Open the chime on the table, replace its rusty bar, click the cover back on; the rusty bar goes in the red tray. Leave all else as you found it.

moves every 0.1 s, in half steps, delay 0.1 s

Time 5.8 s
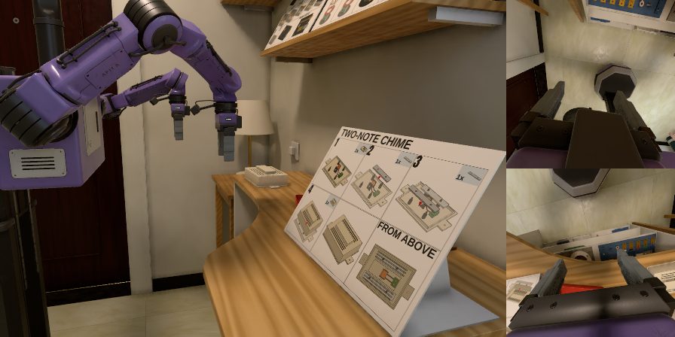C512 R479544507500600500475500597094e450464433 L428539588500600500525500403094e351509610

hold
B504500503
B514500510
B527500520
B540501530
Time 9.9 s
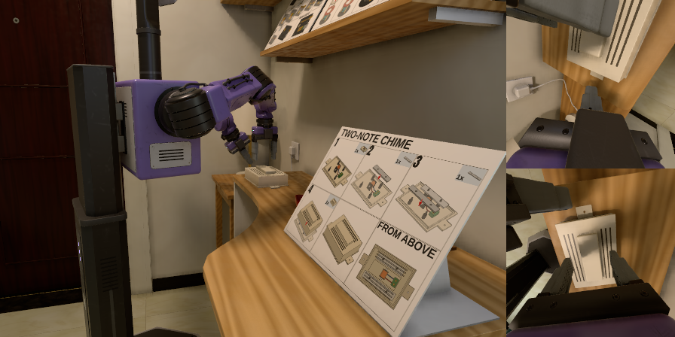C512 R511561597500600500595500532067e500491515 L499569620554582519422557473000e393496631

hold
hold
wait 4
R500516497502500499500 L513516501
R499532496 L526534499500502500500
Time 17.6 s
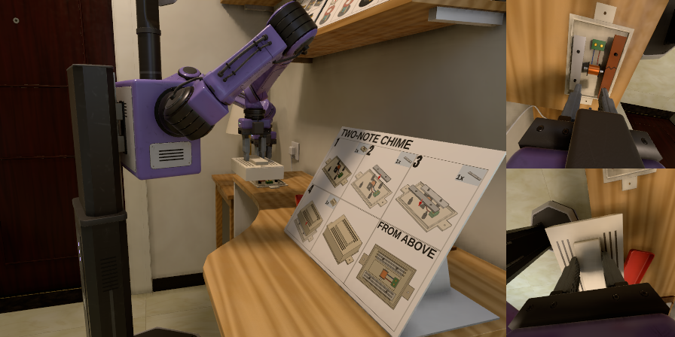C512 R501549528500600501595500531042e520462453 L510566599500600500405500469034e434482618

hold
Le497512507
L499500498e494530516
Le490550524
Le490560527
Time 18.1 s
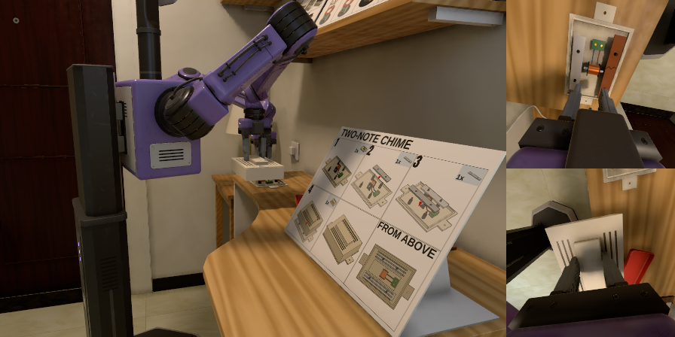C512 R501549528500600501595500531042e520462452 L510566599500600500405500469034e433486620

Le489564525
Le491562521
hold
hold
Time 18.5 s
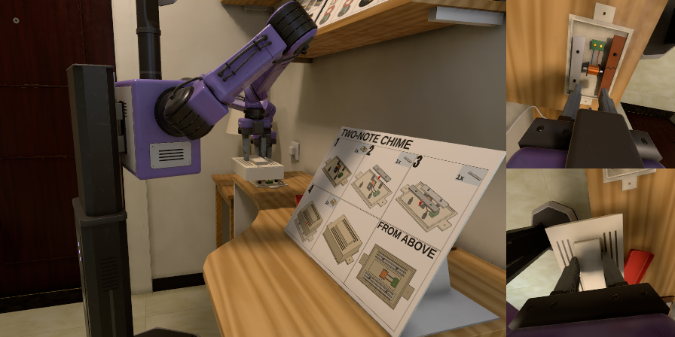C512 R501549528500600501595500531042e520462452 L510566599500600500405500469034e431496623

L500500500
hold
hold
L482504496
L466512490
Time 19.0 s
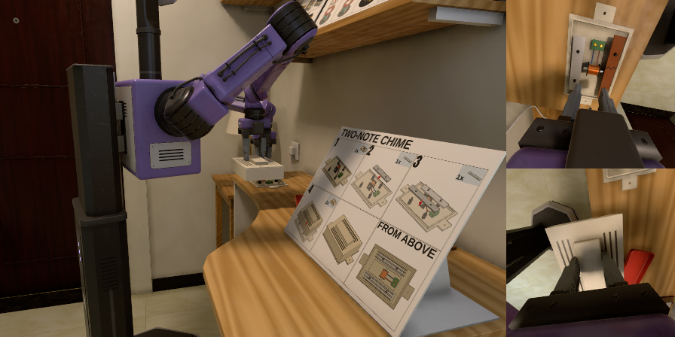C512 R501549528500600501595500531042e520462453 L510566599500600500405500469034e431496624

L452522485502502499500
L451532483
L465544488e479522512
L480550492
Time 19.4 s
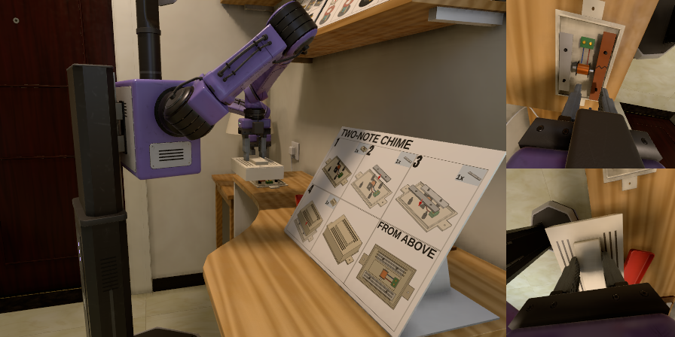C512 R501549528500600501595500531042e520462453 L503570597500600500405500469034e426497626

L493546497
L497536500
L500522500
hold
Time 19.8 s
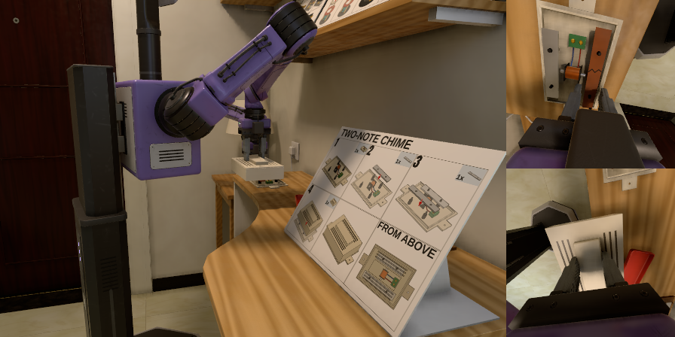C512 R501549528500600501595500531042e520463452 L502577597500600500405500469034e426501626

hold
hold
L500500500500500500466
hold
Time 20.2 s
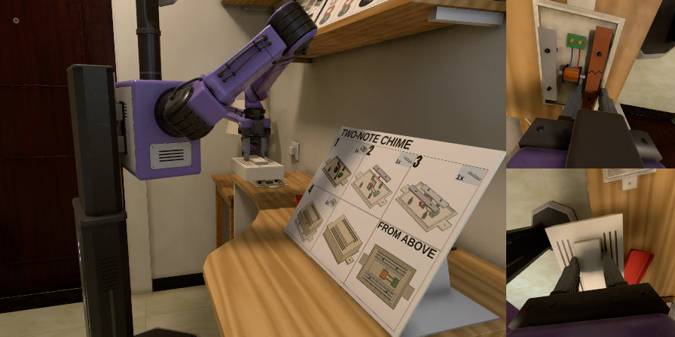C512 R501549528500600501595500531042e520463452 L502578597500600500405500470026e426501626

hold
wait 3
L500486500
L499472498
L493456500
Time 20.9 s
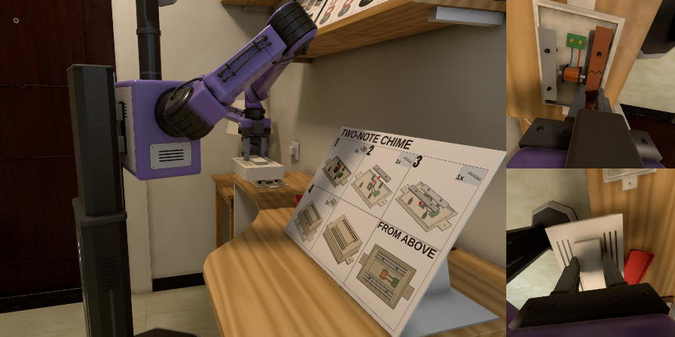C512 R501549528500600501595500531042e520463452 L502577597500600500405500470022e426500626

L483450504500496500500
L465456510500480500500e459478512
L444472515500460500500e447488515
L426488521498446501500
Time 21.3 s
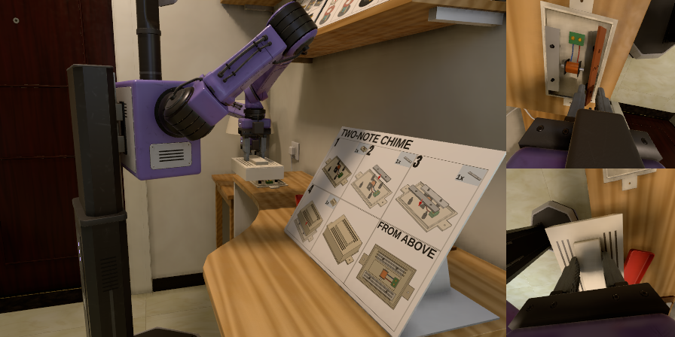C512 R501549528500600501595500531042e520463452 L499570597501600501407501464014e421496628

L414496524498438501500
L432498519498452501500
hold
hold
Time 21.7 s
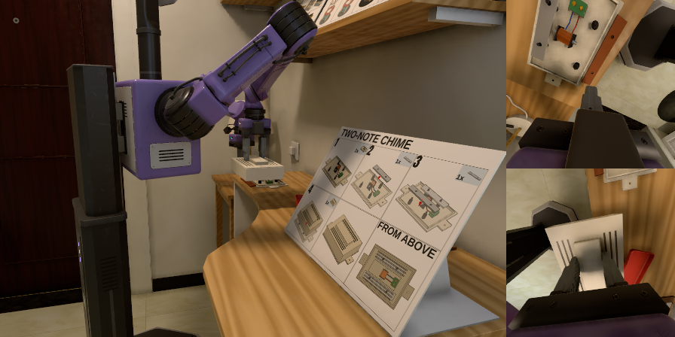C512 R501549528500600501595500531042e520463452 L487569601501600500421501438000e409496630

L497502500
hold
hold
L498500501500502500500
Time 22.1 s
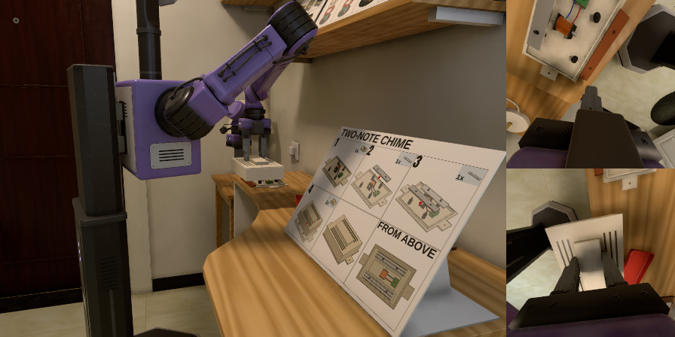C512 R501549528500600501595500531042e520463453 L486569601500600500423500436000e409496630

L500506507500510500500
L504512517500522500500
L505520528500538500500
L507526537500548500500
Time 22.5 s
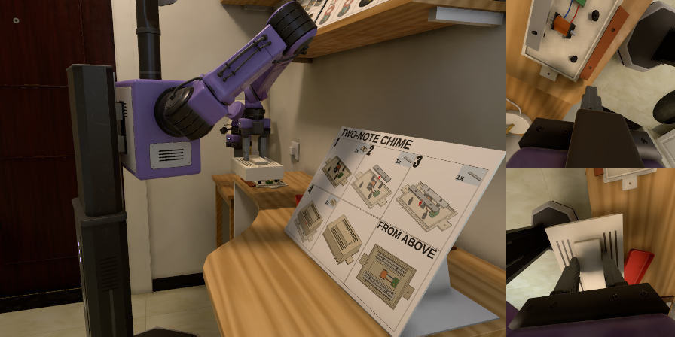C512 R501549528500600501595500531042e520463453 L486570602500600500419500442000e409497631

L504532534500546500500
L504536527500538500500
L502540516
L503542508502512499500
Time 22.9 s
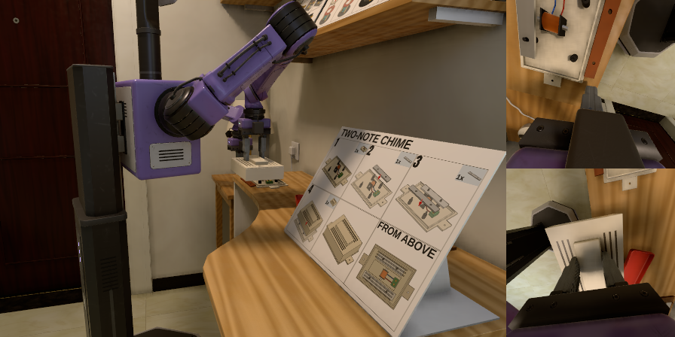C512 R501549528500600501595500531042e520463452 L487575608500600500407500464000e409500631

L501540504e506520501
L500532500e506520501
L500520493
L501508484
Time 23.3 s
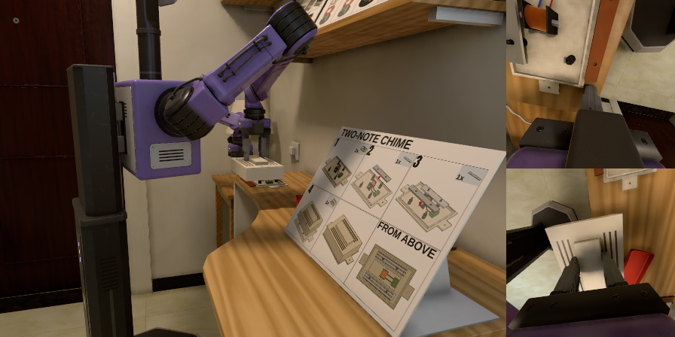C512 R501549528500600501595500531042e520462453 L487581608500600500406500467000e410503631

L497502478
L493500476
L490500475
L489500478
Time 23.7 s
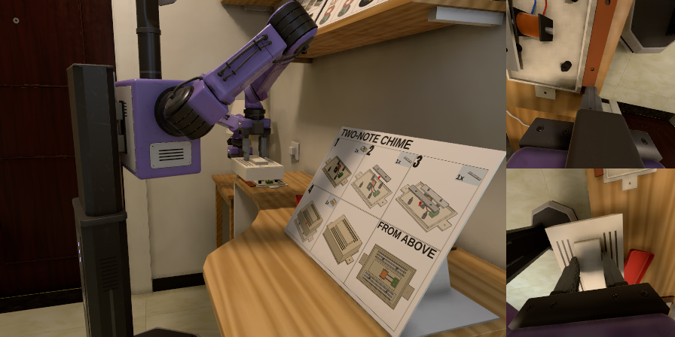C512 R501549528500600501595500531042e520462453 L487582605500600500406500467000e410503631

L487500478
L488496479
L491484484
L497470490498498501525
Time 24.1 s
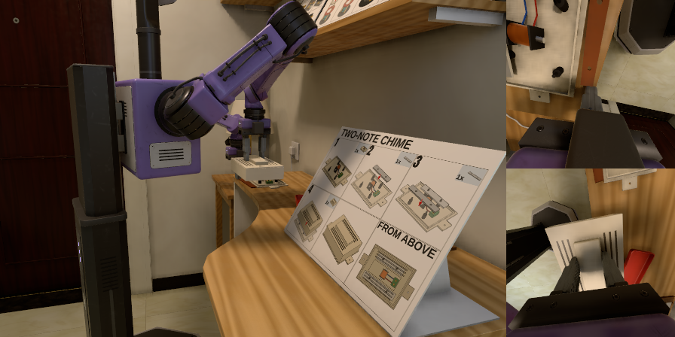C512 R501549528500600501595500531042e520462453 L485582602500600501406501467000e410502631

L506464484498492501500
L513468474500486500539
L517476466500484500500
L517482468500484500500
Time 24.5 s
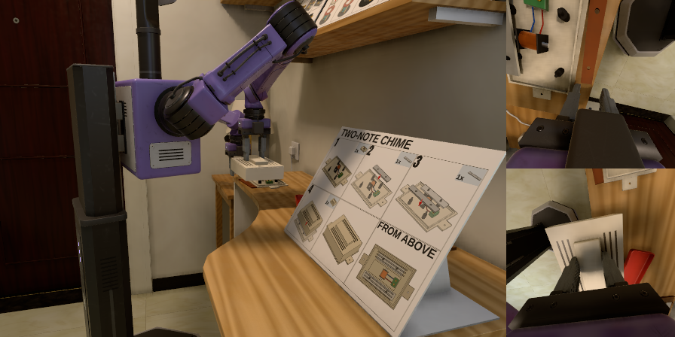C512 R501549528500600501595500531042e520462453 L486577599500600500407500462039e412499630

L512488479
hold
hold
hold
